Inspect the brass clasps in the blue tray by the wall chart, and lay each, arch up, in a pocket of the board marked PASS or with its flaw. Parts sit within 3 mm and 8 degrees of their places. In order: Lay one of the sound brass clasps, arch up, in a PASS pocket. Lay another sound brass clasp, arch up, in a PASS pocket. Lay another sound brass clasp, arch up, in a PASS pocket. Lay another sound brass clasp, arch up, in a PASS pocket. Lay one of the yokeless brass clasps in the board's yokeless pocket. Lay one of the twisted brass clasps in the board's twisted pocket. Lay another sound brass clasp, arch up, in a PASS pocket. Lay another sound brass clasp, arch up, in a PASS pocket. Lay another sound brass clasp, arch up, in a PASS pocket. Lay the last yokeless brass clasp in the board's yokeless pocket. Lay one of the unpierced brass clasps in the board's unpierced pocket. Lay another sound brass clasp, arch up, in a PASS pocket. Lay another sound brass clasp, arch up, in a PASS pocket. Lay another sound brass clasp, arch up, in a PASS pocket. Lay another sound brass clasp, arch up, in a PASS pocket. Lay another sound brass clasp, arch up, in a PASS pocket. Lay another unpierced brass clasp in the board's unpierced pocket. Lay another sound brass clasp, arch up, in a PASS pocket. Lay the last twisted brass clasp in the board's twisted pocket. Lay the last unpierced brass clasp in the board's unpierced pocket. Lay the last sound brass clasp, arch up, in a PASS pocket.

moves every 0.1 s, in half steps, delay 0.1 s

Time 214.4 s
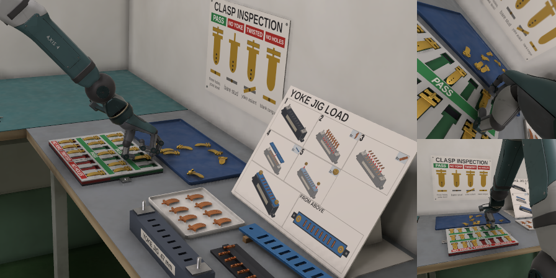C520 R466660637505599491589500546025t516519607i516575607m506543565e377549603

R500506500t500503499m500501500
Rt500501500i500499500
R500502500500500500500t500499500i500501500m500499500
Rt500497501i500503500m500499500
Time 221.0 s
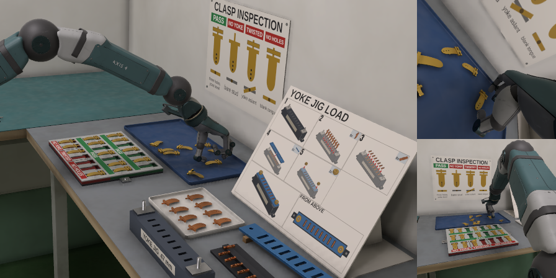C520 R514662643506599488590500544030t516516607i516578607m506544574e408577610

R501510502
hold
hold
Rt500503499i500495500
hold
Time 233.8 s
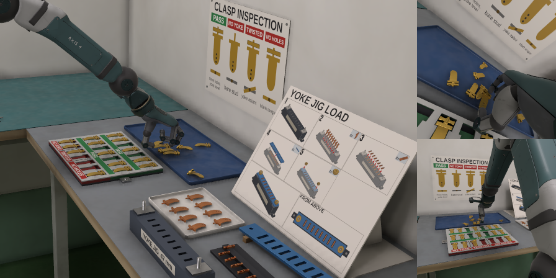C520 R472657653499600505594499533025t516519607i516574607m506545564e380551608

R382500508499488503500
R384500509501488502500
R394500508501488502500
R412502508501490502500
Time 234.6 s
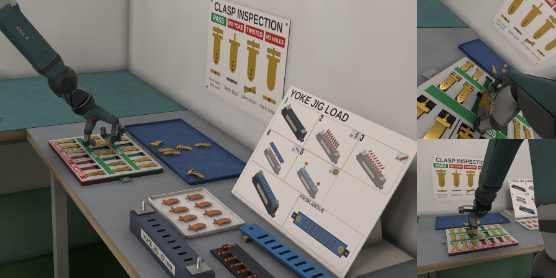C520 R436659655498600506589500545025t516519607i516574607m506545564e361543603

hold
hold
hold
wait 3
R500506500
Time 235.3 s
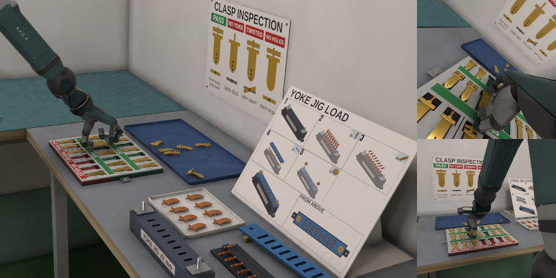C520 R435659655497600505589501546025t516519607i516574607m506545564e361543604

R500510500
R500510500
R500508500t500503499i501497499
Rt500501500i500499500
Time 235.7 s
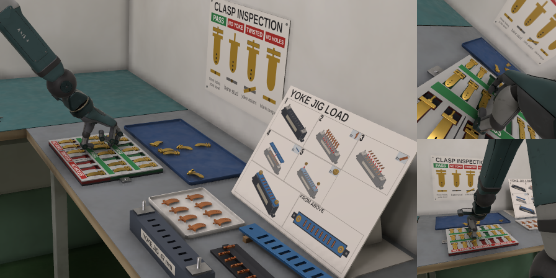C520 R435661655497600505589500546025t516519607i516574607m506545564e362544604

Rt500499500i500501500
Rt499497501i500503500
Rt500497501
Rt499498500i499503500m500500501
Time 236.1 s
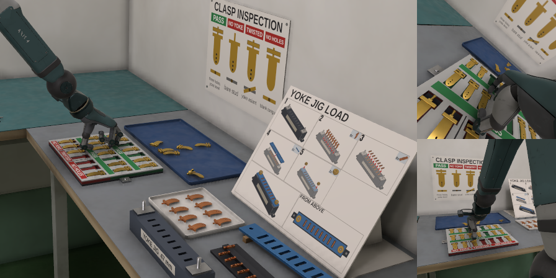C520 R435661655497600505589500546029t516517607i516577607m506545564e363544604

hold
hold
Rt500499500
hold
Rt501499500
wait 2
R500490500
R503478501500498500500t500496506i499505508m500499502
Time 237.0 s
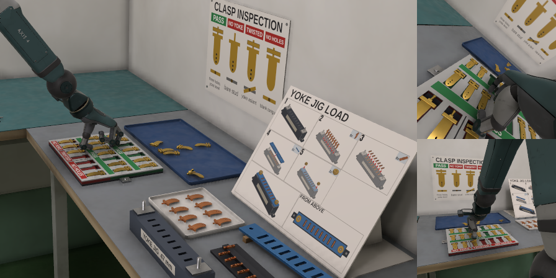C520 R435661655497600505589501546031t516516607i516578607m506545565e362543604

R516464503498498501500t500491513i499514517m500499505
R534458507497500503500t497484515i500516515m500500506
R564466513495502504500t498487510m500500506
R589480517495504504500t501492505
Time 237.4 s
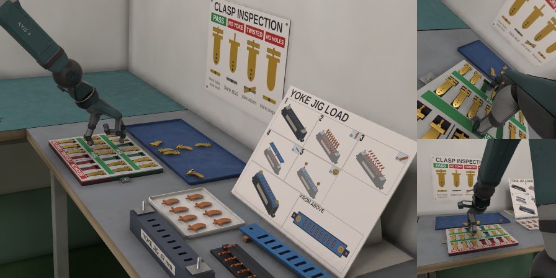C520 R442653656495600502589503546054t514500623i515596625m506544572e363543604

R605492520495504504500t502499502
R611498520497504503500t502499500m500500501
R614498521497504503500t499499499
R612498522497504503500m500500501
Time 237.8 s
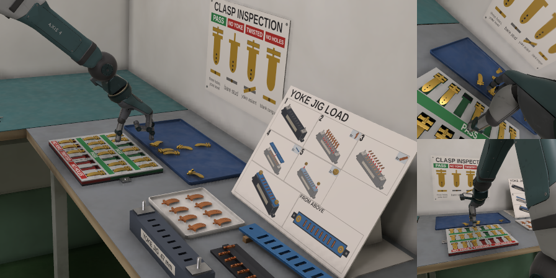C520 R464652661492600499590508543056t516498624i515596625m506544574e378551610

R611498520497504503500
R611498520497502503500
R609498519496502501500
R604500518496502501500
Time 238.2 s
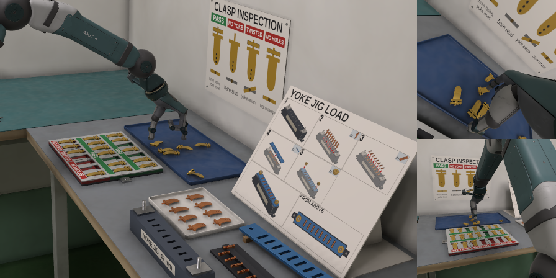C520 R487652665488599496590512541057t515497624i515596625m506544574e394564616

R588502516497500503500
R571504515
R546508509498500501500
R525510504
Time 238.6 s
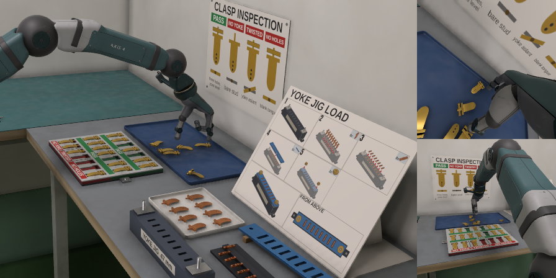C520 R502653668486599494590515540057t515497624i515596625m506544574e405579620

R511508500500500500500
hold
hold
hold
hold
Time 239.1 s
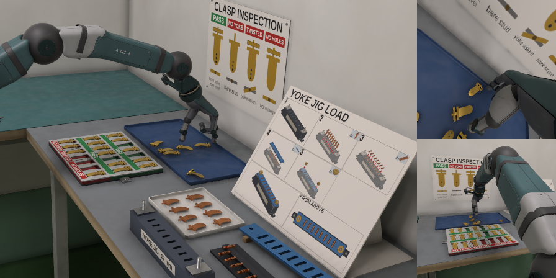C520 R503654668486599494590516540057t515497624i515596625m506544574e407581620

R500508500
R501518502
R501518502
R499512503500498500500
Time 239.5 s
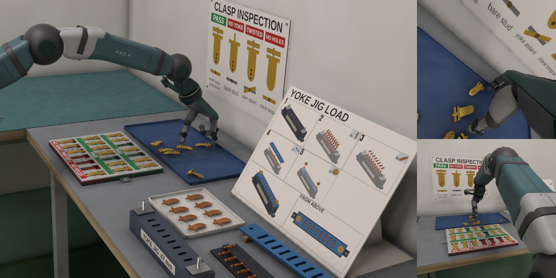C520 R503657668486599494590516540057t515497624i515596625m506544574e407581621

R487504507498496501500
R476500515499496503500
R469498520499496504500
R469498520498496505500
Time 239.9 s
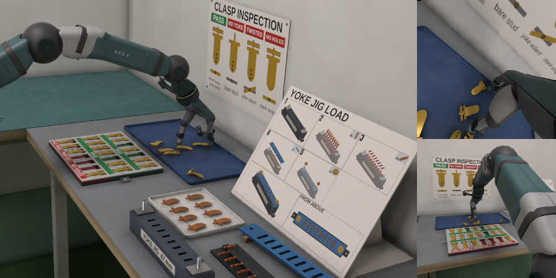C520 R499657671485599493589517543057t515497624i515596625m506544574e405580622

R466498518498494505500
R466496518
R475494513501500502500
R489492506504506499500t500506500i500493499
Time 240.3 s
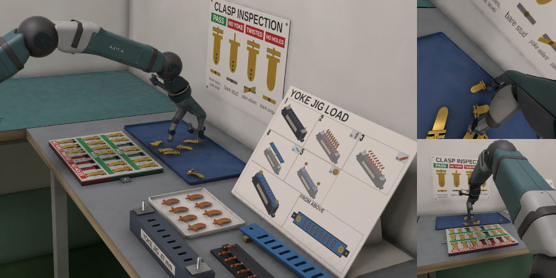C520 R493656674483598492587519545057t515497624i515596625m506544574e402576623

R501490502509514497500t501511495i500487489
R504486505517522494500t500514487i500486485
R507496514519524493500t501513488i500492492
R510510522521524493500t499505497i500498500m500500498
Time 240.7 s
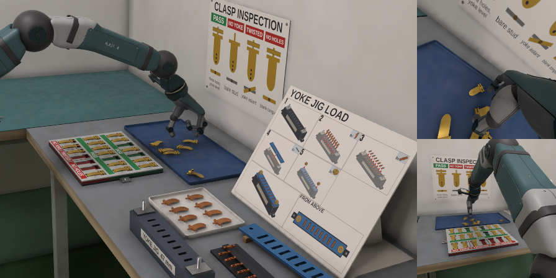C520 R493655676486599503593512534034t516513613i515580613m506544574e400573622

R511520526521522493500t500502494i501498495m499500500
R511520524521522493500t500503494i501496493m499500500
R509520518523522494500t501505494i501495494m500500498
R507518514523522494500t499500500i499501501m501500500
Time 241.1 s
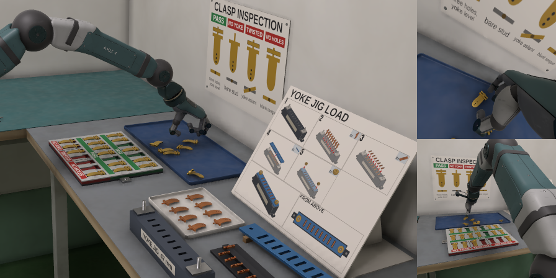C520 R496659681492598520598504520027t516518608i516576607m506544573e400574623

R505512507520518495500t500498499i500503500
R501508502514514497500m500500502
R500506500t500499499i500501499
R500502500
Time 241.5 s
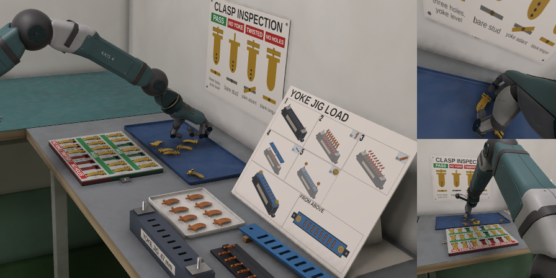C520 R497661683497595531599500510030t516516607i516578608m506543574e400573623

hold
hold
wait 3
R500498500497498499500
R501494502494494500500t499496505i499505508
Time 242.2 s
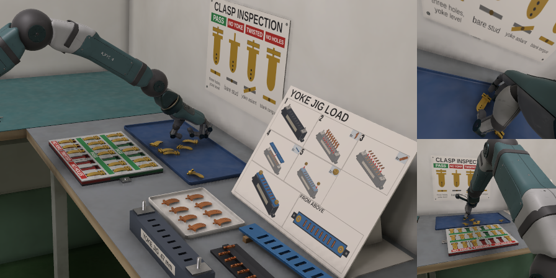C520 R497661683497595530599500511030t516516607i516578608m506544574e400573623

R501490502488486502500t500492513i499515517
R501486504482480502500t497484516i500516515
R499480504478476504500t499487511
R499476503478476504500t501493504
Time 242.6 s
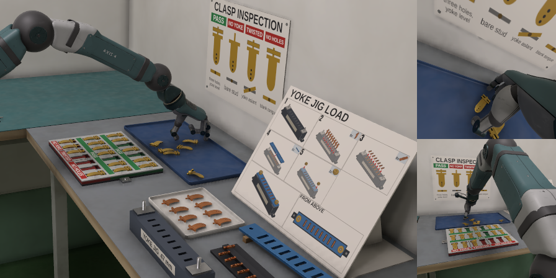C520 R497658683492598518597504523054t514501624i515596625m506544574e401575623

R498476501479476505500
R496478499480476505500t502498500
R492486496480474505500t500498500
R492496494480474505500
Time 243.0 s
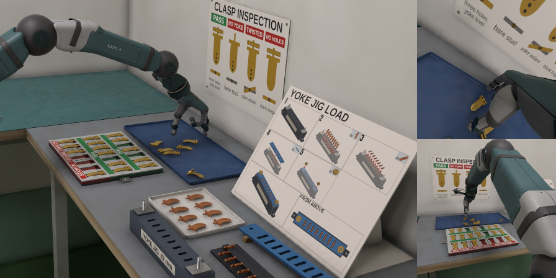C520 R496654682487599502592511539056t516498624i515596625m506544574e402577625

R494502496484480503500
R495502498491486503500
R497500499494492502500
hold
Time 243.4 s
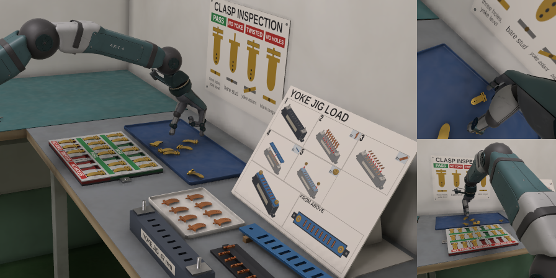C520 R494654681485599492586517548057t515498624i515596625m506544574e403579626

R500500500
hold
hold
hold
R500510500
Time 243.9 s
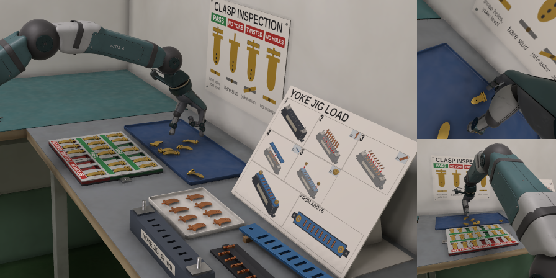C520 R495654681485599492586517548057t515498624i515596625m506544574e403579626

R497518499
R497518499
R497510499
R486504496499498503500
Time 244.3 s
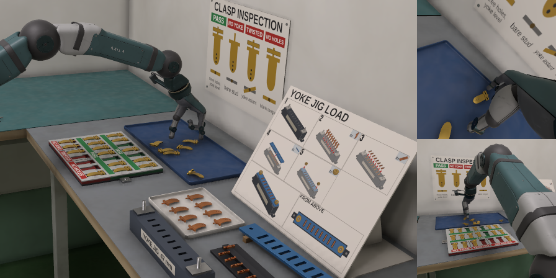C520 R494657681485599492586517548057t515498624i515596625m506544574e403580626

R473500495498498505500
R466496493498498505500
R466496493
R479492495500502500500
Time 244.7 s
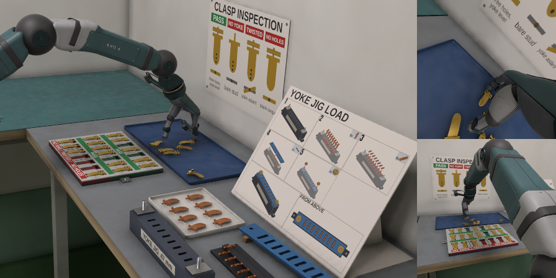C520 R488657679483598490585520549057t515498624i515596625m506544574e400575625

R493488498503504497500t500505500i500494500
R508494499510512492500t500509496i500487489
R518504498515518488500t500512488i500487487
R524518496519520487500t500513483i500491484
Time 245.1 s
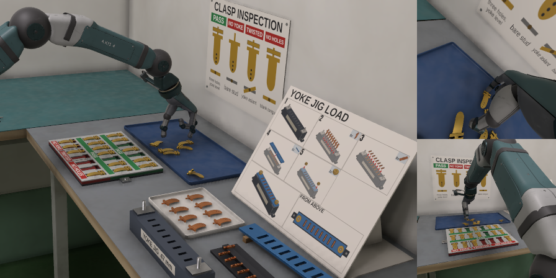C520 R489656679487599498589513543040t516508620i515582616m506544574e398572623

R523526498519518487500t500507495i500499500m500500499
R515524499517516488500t499500498i500498496m500500499
R508516497512512492500t499499499i500499499
R501508497507506495500t500502497i501497497m500500499
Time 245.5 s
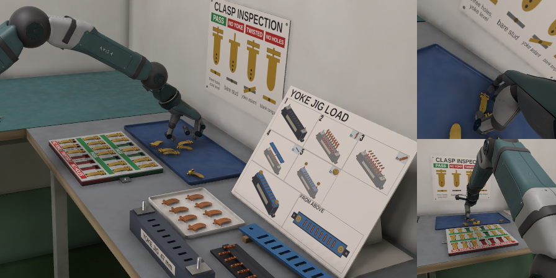C520 R492660679495599511594501534033t515513612i516578610m506544574e399571622

Rt500501498i500501500m500500501
R500500500t500501501i500498499m500500499
Rt501501497i500500498m500500501
Rt500501500i500499500m501500500
Rt500503499i500498499m500500497
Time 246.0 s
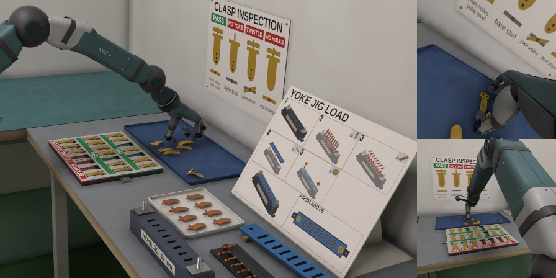C520 R493661679496599512594500533029t515516610i516577609m507544573e398571622

Rt500499500i500500499m500500501
Rt500502499i500498499m500500499
Rt501499498i500502500m500500502
Rt500499498i500502500
R500500500499498498500
R503502501492488494500
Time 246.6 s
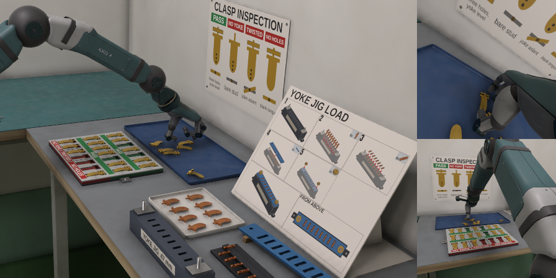C520 R493661679496599511594500533030t516516607i516578608m506543574e398571622

R504504501483476493500
R506504500478470491500
R504506499480470490500
R502508499487480494500
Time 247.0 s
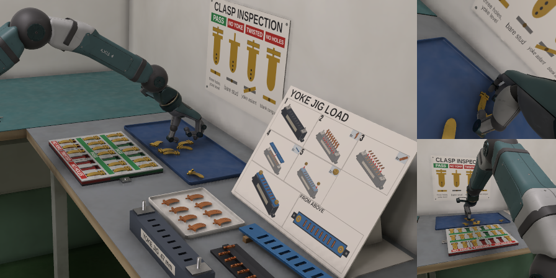C520 R494662679501600498586500551030t516515607i516578608m506544574e399573623

R500510500495492498500
R500510500
R500508500
hold
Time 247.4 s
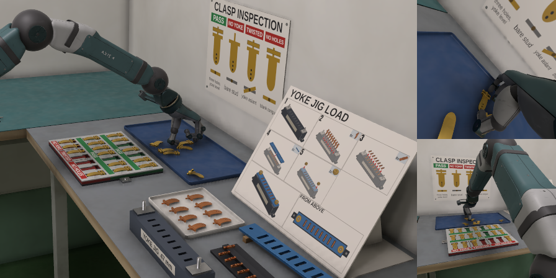C520 R494664678503600496584500554030t516515607i516578608m506544574e400574623

R500502500
Rt501504499i501495500
Rt501505499
Ri501495500
Rt500501500i499500500
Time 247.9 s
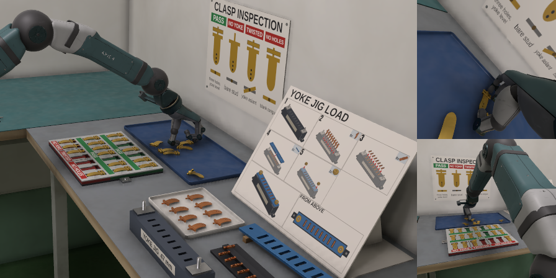C520 R494664678503600496584500554026t516518606i517575608m506544574e400574623

Rt500502499i500498499m500500499
Rt500503499i500496499m500500497
hold
Rm500500497
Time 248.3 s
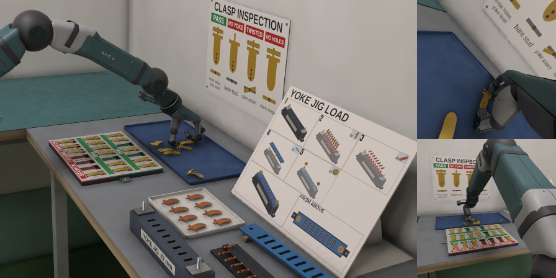C520 R494664678503600496584500554025t517519606i516575607m506544572e400574623

Rm500500497
Rm500500497
hold
R500500500m500500497
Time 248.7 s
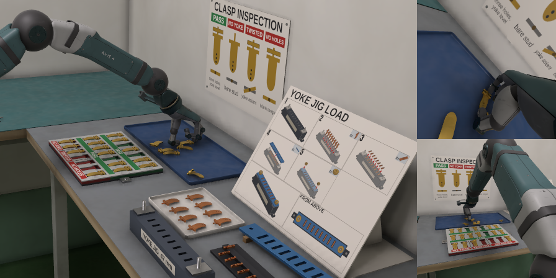C520 R494664678503600496584500554025t517519606i516575607m506544568e400574623

R499490498
R496478495
R479470484m500501498
R462470469
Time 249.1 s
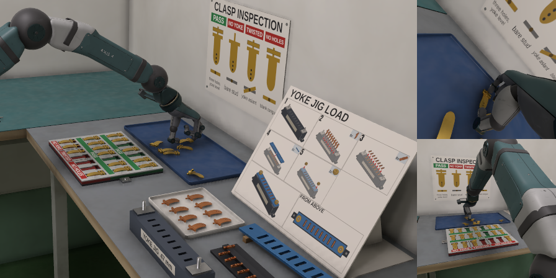C520 R492660677503600496584500554025t517519606i516575608m506544566e398571622

R440478449500502500500
R422488434500504500500
R412496425
R409498424498504501500
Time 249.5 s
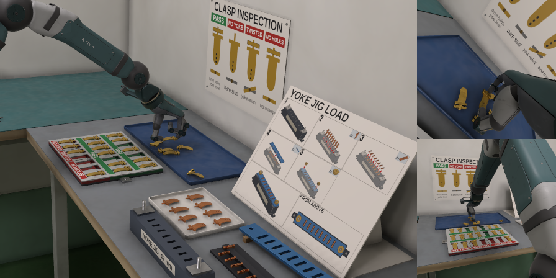C520 R478657665504600496586499552025t517519606i516575608m506545565e387557615

R409500424498504501500
R409500424498504501500
R411500423499506503500
R416500426499506503500
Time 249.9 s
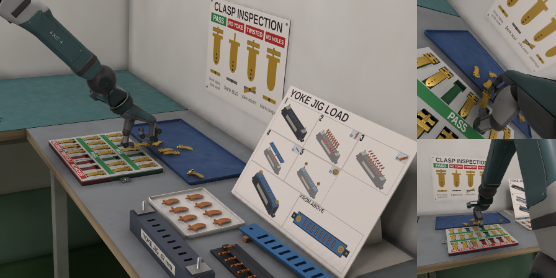C520 R459657649504600495587499549025t517519606i516575608m506545565e373547606

R427502437498506501500
R441506447498504501500
R462510465
R478512480
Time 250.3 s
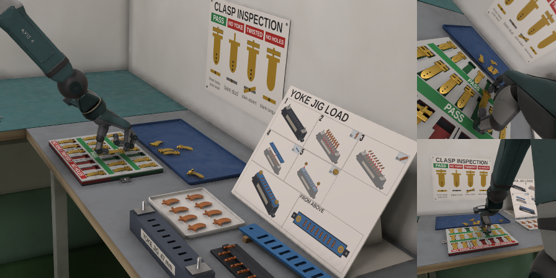C520 R446658638504600495589499546025t517519606i516575608m506545565e363543600

hold
R499502496
hold
hold
hold
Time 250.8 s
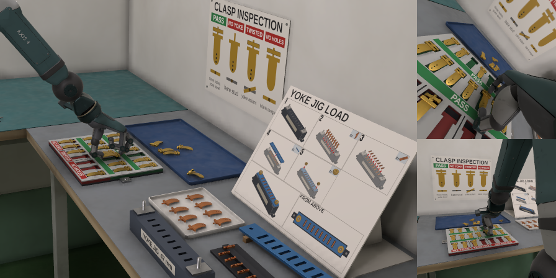C520 R445659637503600494589500546025t517519606i516575608m506545565e363543600

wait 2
R499506498
R501510497
R501510497t499503499i501496499
R500506500t499502499i501497499
